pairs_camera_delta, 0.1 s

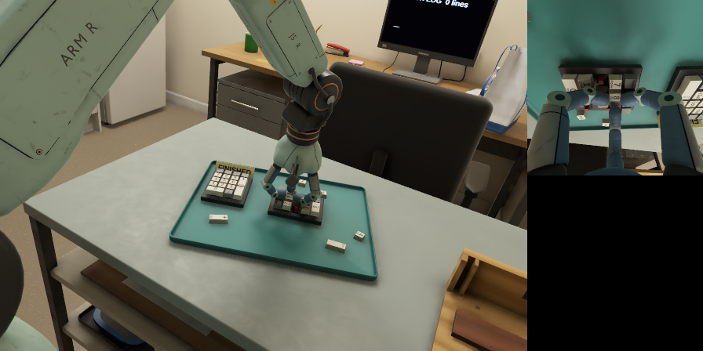R 54 42 810, -11 75 65, -74 -49 45, 15, tips 0 -17 132, 14 9 133, -11 6 131. Base. Camera 468, 12 -86 -50

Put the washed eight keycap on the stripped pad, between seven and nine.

position x=+0 y=+0 z=+0 rotation rx=+0.1 ry=-0.4 rz=-0.3 grip=-1 thumb thumb_x=+0 thumb_y=+0 thumb_z=-1 index index_x=-1 index_y=+0 index_z=+0 middle middle_x=+0 middle_y=-1 middle_z=+0 | base forward=+0 left=+0 turn_left=+0.0
